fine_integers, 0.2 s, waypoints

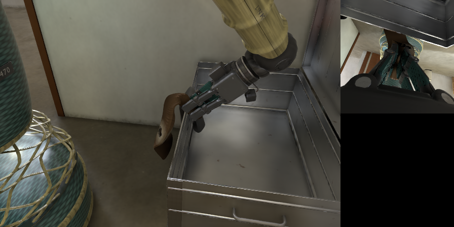R 627 94 495, -71 1 -70, -1 -100 0, 9. Camera 677 -470 858, -16 81 -56, 98 19 -1
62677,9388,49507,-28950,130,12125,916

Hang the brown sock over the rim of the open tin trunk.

64978,9363,44775,-28665,130,12780,513
